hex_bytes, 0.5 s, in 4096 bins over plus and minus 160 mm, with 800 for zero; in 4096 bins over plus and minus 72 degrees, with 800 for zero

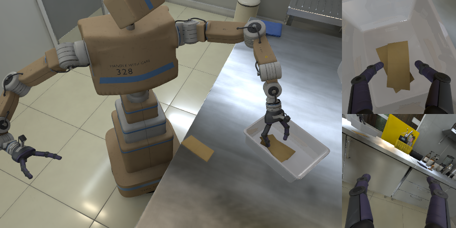R -509 976 546, 88 7 -47, -40 -42 -81, 126, tips 0 -74 146, 0 74 147. L 462 955 663, 21 85 -49, -92 0 -40, 72, tips 0 45 146, 0 -44 146. Camera 1809, 0 76 65, 100 -1 0

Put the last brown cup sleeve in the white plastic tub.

8008008008008008000008008008008008008008CFB0E4488567ED7726BF800800800800800800
